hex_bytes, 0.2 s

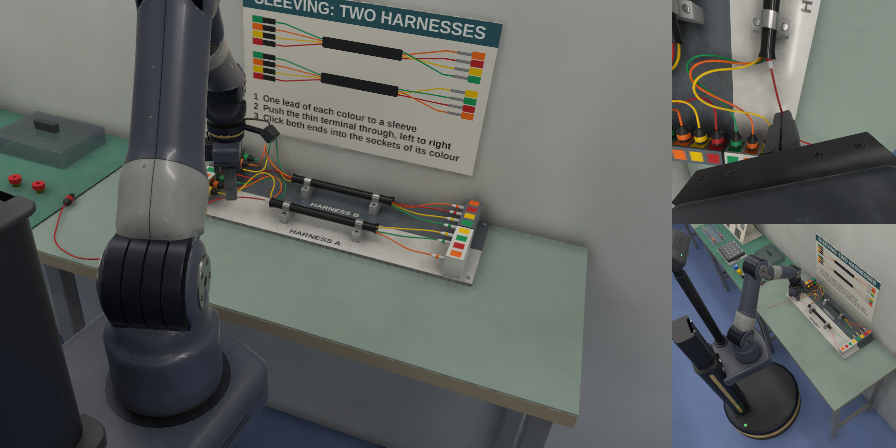R -169 634 1049, 3 100 0, 9 0 -100, 1. Base. Camera 691, 3 55 83, 100 -6 0

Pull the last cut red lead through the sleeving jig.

9317E784680573C806FFF800800800
